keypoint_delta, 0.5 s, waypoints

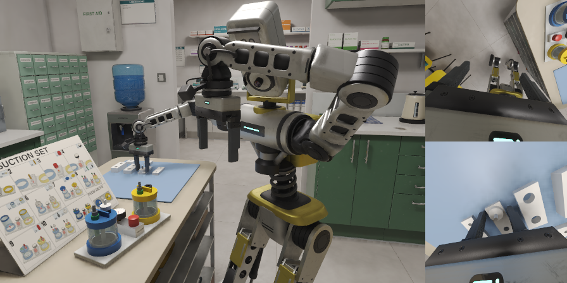R -342 488 1380, 0 100 0, -89 0 46, 48. L 8 188 651, 0 100 0, -53 0 84, 110. Base. Camera 520, 0 25 97, 100 1 0

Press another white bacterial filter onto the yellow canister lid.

R501500501456499521541499477 L500499501 B500500500
